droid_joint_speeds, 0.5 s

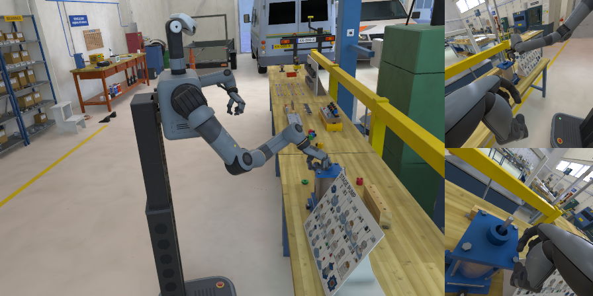R joints 29 12 -41 78 -12 -84 81, 632 -109 233, 6 -4 -100, 82 -57 7, 10, tips 17 28 108, 26 64 109, 6 44 75, -13 40 66. L joints -33 68 33 119 118 -84 -33, 331 382 393, -33 -28 -90, -64 77 0, 10, tips 18 -28 108, 26 -65 109, 6 -44 74, -13 -40 67. Torso joints 913. Base. Camera 45 -1383 933, 11 92 -38, 99 -15 -7

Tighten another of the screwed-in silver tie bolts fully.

[0.01, -0.01, -0.03, -0.09, 0.01, 0.04, 0.07, 0.95, 0.000, 0.009, 0.000, -0.002, -0.011, 0.000, 0.000, 0.000, 0.000, 0.000, 0.000, 0.000, 0.01, 0.00, -0.01, -0.01, 0.00, 0.00, -0.01, 0.89, 0.000, 0.000, 0.000, 0.000, 0.000, 0.000, 0.000, 0.000, 0.000, 0.000, 0.000, 0.000, 0.000, 0.000, 0.000, 0.000]
